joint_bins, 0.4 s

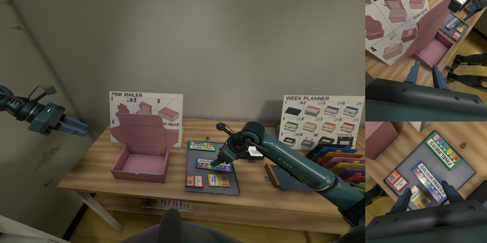R joints 31 46 -38 117 -125 83 -3, 450 -186 108, 30 26 -92, 76 -65 6, 77. L joints 53 67 -39 88 -70 83 -55, 496 338 257, 21 -62 -76, -94 -34 2, 32. Torso joints 430. Base. Head -4 38. Camera 115 -6 571, 79 -6 -61, -7 -100 0

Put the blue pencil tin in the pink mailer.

144 123 116 100 148 134 71 178 157 96 108 90 93 169 76 74 128 128 128 128 128 128
